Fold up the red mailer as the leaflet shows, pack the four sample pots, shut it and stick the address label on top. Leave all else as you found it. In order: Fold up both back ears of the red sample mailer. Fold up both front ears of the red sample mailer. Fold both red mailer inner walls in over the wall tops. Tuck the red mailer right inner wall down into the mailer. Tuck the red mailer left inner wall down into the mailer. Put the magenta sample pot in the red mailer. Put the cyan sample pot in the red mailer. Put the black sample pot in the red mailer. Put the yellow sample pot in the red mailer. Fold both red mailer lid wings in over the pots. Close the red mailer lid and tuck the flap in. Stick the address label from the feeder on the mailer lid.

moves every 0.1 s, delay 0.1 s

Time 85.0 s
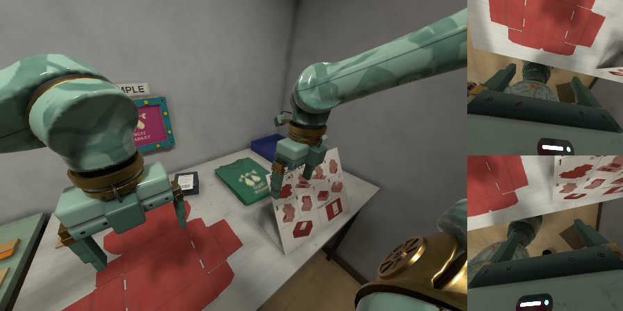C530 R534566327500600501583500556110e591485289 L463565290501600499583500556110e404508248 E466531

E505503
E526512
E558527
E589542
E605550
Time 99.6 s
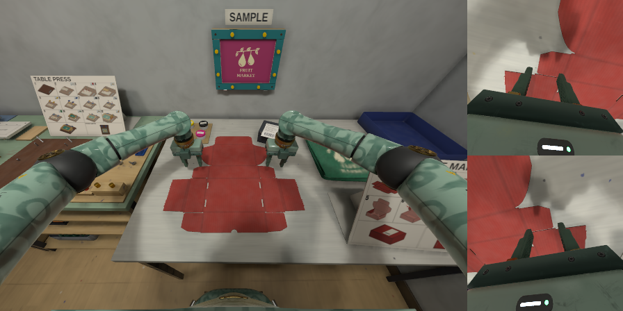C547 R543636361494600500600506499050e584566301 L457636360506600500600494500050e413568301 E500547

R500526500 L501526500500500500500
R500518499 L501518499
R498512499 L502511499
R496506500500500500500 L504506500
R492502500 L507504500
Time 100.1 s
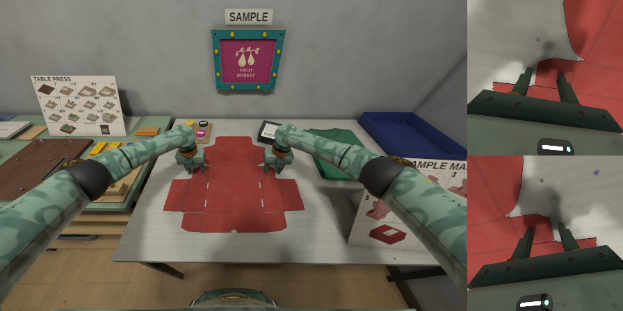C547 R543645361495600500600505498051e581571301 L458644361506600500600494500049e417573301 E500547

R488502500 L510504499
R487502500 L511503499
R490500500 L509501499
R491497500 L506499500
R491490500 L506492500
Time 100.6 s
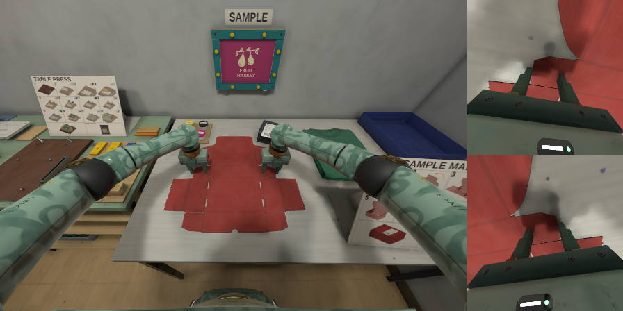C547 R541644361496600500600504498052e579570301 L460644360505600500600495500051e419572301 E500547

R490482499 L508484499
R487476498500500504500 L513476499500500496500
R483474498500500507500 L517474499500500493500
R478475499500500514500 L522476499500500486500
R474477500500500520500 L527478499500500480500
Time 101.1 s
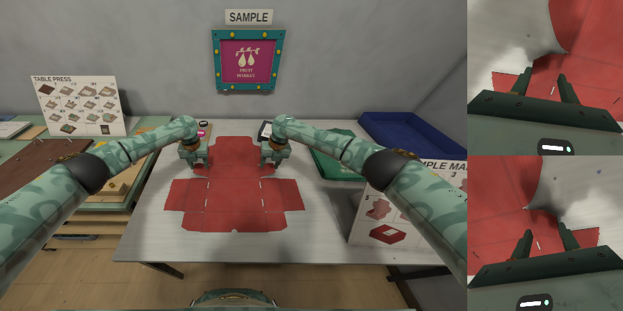C547 R536632361488599500599512498052e582566302 L464632361513599500599487501052e416568302 E500547

R471483500500499523500 L530484499500500477500
R470489500500499523500 L532490499500501477500
R472497500500500521500 L531499499499501479500
R473504500499500518500 L529507499499500482500
R475512500499500512500 L527516499499500488500
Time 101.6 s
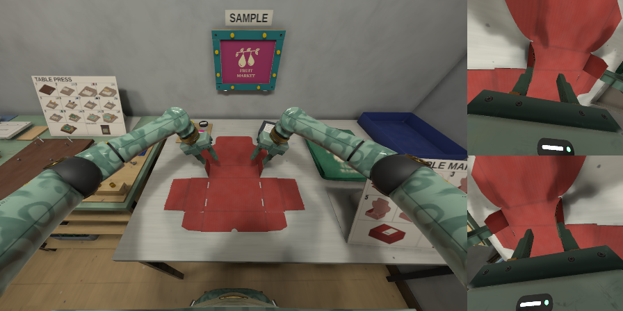C546 R520624362452588501588548499049e585570300 L480624361548588501588452500048e414572301 E500547

R477520500 L523523499
R479519501 L521520501
R483515499 L516515499
R487517498 L512516498
R491518500 L509517499
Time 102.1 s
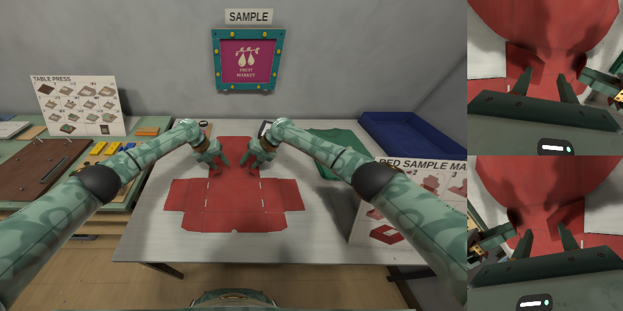C547 R512635361450587500587550499050e576575300 L489635360550586500586450500049e422577300 E500547

R496512500 L505512500
R499503500
hold
hold
hold
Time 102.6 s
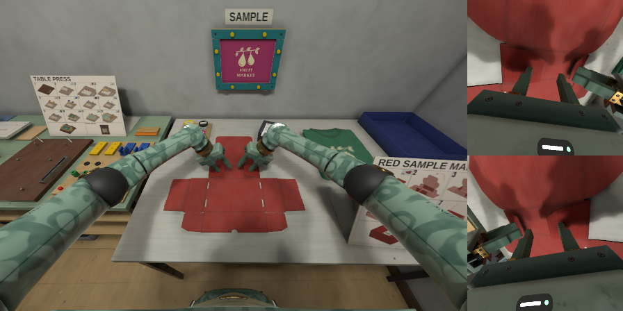C547 R511637361450587500587550499050e574576299 L490637360550586500586450501049e424578299 E500547

R504492499500500498500 L496492500500500502500
R509484499500500495500 L491484500500500504500
R515476500500500492500 L485476500500500508500
R520471498500500488500 L479471498500500513500
R532469488500500483500 L468468488500500517500
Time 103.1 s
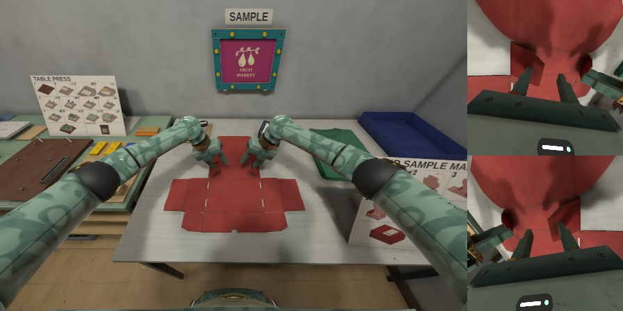C547 R519626360464593501593536498050e580570301 L482626359536593500593464500050e419572301 E500547

R542471475499500480500 L458470476500500519500
R545486460499499483500 L455485461499500517500e457480490
R542502448499499487500 L458502448499500514500
R533512440499500490500 L467512440499500510500
R523515436499500493500 L477516436499500507500
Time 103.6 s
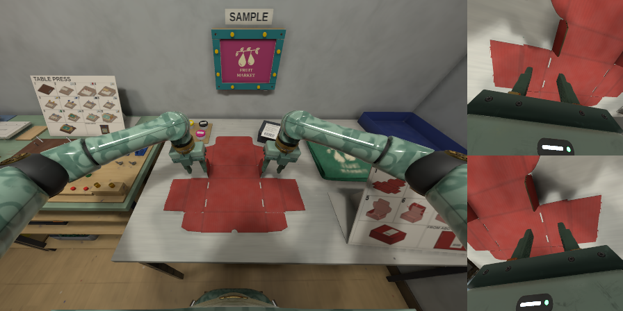C547 R538623339488599501599512498050e601562293 L462623338513599501599487501050e397564294 E500547

R513518433498500495500 L487518434498500505500
R507520435498500497500 L494520435498501503500
R504526446499500498500 L496526446499501502500
R503531461499500498500 L497532460
R501530479 L499530479
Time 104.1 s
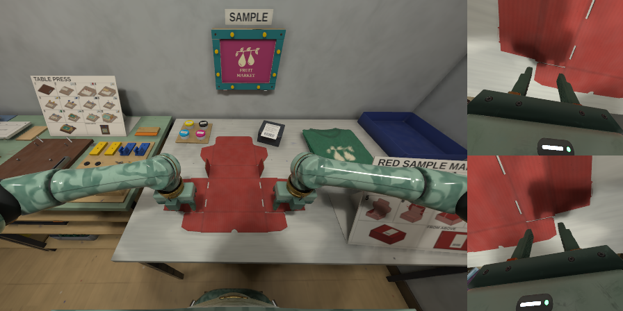C547 R543638308494600501600506498050e612567283 L457638307507600501600493500050e386570283 E500547

R500525493 L500525493499500501500
R500518499 L501519499
R499512499 L502512499
R495506499 L505506499
R491502500 L508504499
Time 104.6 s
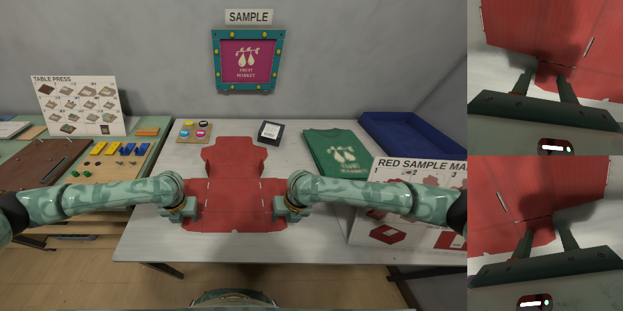C547 R542645307495600500600505498050e610572282 L458644307506600500600494500049e388575283 E500547

R489501501 L510504499
R489500501 L512504499
R490498500 L509502500
R491495500 L509499500
R491489500 L509492500
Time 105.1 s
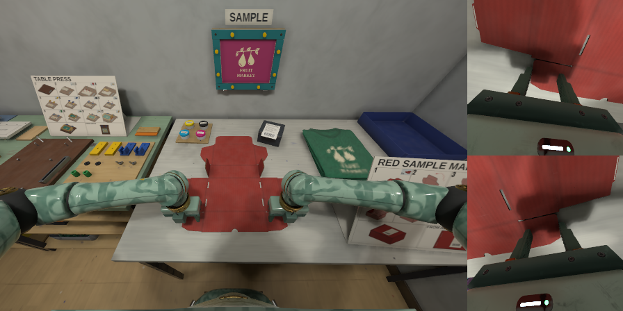C547 R540644307497600500600503498053e608573283 L460644307504600500600496500053e390575284 E500547

R489482500 L510485499500500497500
R486477499500500505500 L514478498500500495500
R482475499500500508506 L519474498500500492500
R477476499500500515500 L524475499500500486500
R473478499500500522500 L528479499500501479507
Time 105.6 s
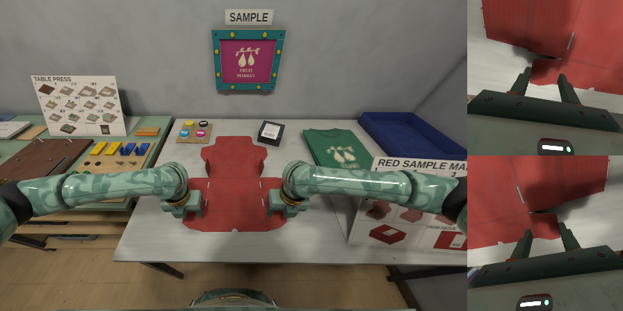C547 R535632308490599500599511498052e609568285 L464632307511599501599489501053e389570286 E500547

R471484499500500525500 L531484499500500475500
R471490500500500524500 L532491499499500475500
R472498500499500521510 L532500498499500478500
R473504500499500518500 L530507498499500481500
R476512500500500511500 L527516498499500487500
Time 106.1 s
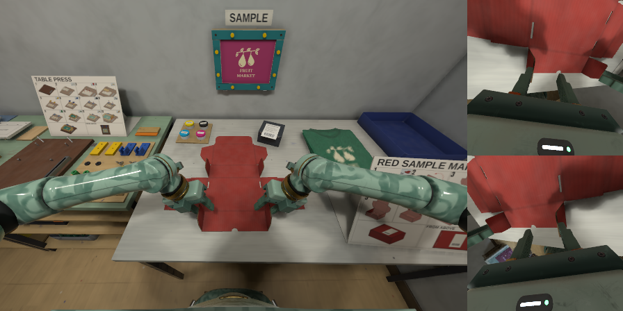C546 R521624308454589501589546499058e613571280 L479624308546589501589454500048e386573281 E500547

R477520500500500505492 L523523499
R478519501 L521518501
R484516500 L516515499
R488517498 L512517498
R491517499 L509518499
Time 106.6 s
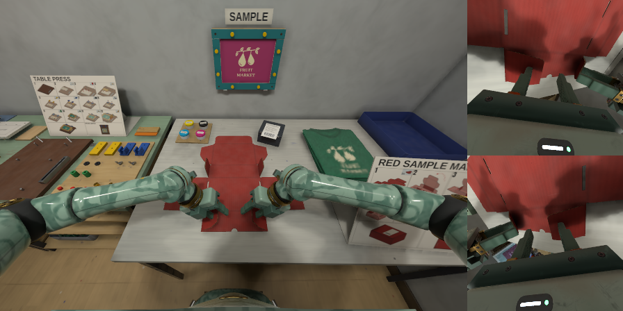C547 R511634308450587500587550499050e605579281 L489634307550586500586450500050e393582281 E500547

R496511500 L505512500
R499504500
hold
hold
hold
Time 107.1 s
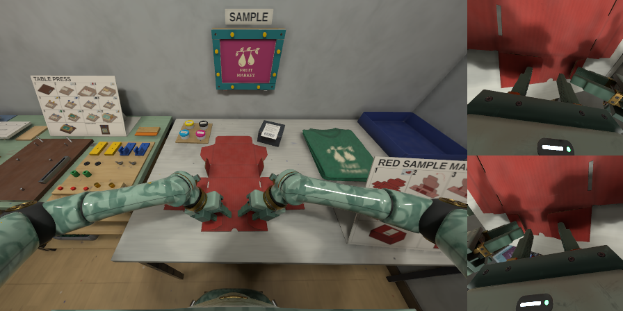C547 R510637308450587501587550499050e604581281 L490637307551586500586449501050e395584281 E500547

hold
hold
R500501501
hold
R500500500
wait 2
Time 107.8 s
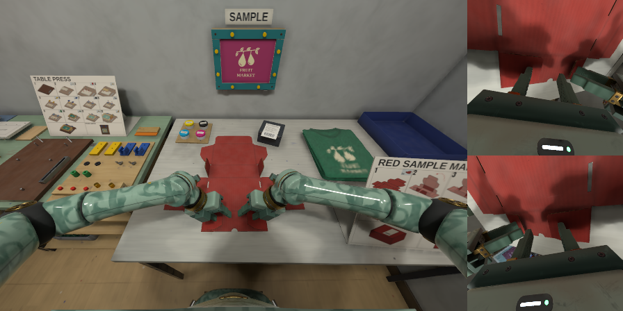C547 R510637308450587501587550499050e604581281 L490637307551586500586449501050e394584281 E500547

R505492501500500498500 L497492502500500502500
R510484503500500496500 L493484503500500505500
R515477502500500492500 L486476503500500509500
R522472501500500487515 L478471502500500512515
R537470506500500482500 L463468507500500517500
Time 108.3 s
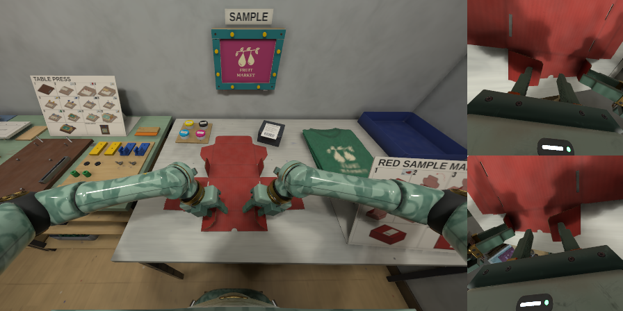C547 R519626309464593501593536499065e606573284 L482626308537593500593463500065e393576285 E500547

R552472514499500480540 L449471513500500520528
R560487523499500482529 L440486523499500518500
R562503532499500485508 L437503532499500515506
R556518541499500489500 L443517540499500512500
R546526546500500492500 L453526545499500509500
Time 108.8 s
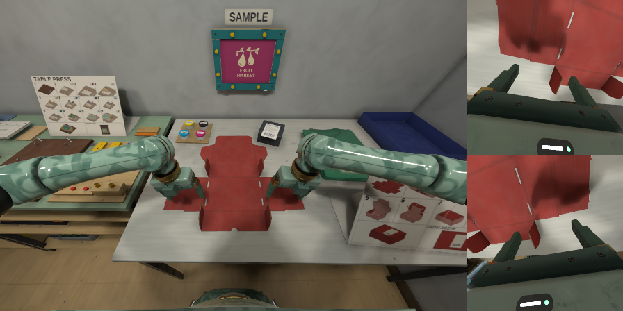C547 R547624323489599500599511498100e613561284 L454624322512599500599488501099e385563286 E500547

R534534540500500494500 L466534540500500506500
R522537530500500496500 L478537529501500504500
R511534516501500497500 L488533515
R504527505 L496526504
R500519500 L500519500
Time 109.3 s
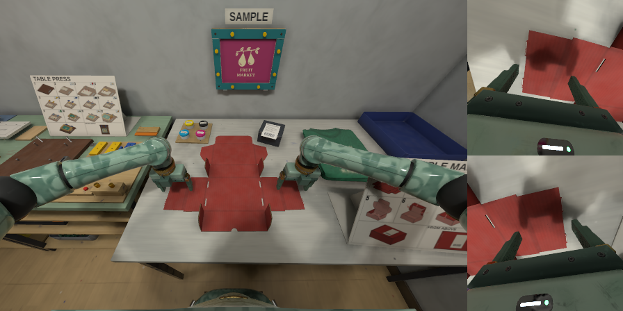C547 R558643336496600499600504498100e608568286 L443643335506600500600494501099e390570286 E500547

R498513499 L502513500
R496507499 L504506500
R492502500 L507504499
R487502500 L510504499
R485501500 L510504500
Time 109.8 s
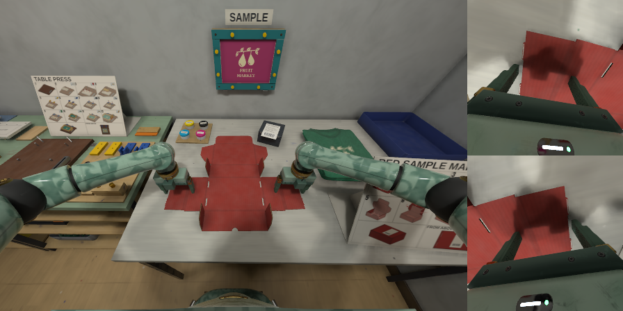C547 R555645337497600500600503498102e606570287 L445644336504600500600496501098e392572287 E500547

R489499500 L508505500500501501500
R491496500 L504506500500501502500
R490490500 L504507500500501501500
R489484500
R485478500500500505500
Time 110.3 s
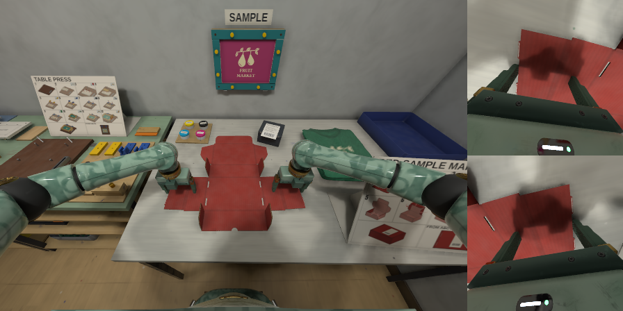C547 R554640337498600500600502498103e605568288 L446644336503600500600497501100e392572288 E500547

R481475501500499509500
R478474501500499515507
R475473501500500522500
R472477501500500525500
R471483501500499525500
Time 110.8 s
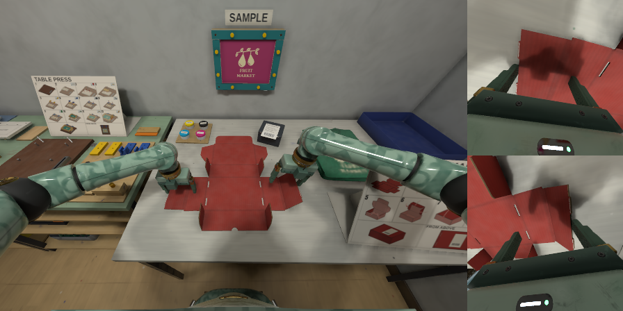C546 R546626337475597501597525498101e610565286 L446644336503600501600497501100e393572289 E500547

R472491501500499523500
R473499501500500520500
R475509501500500514500
R478517502
R480519502
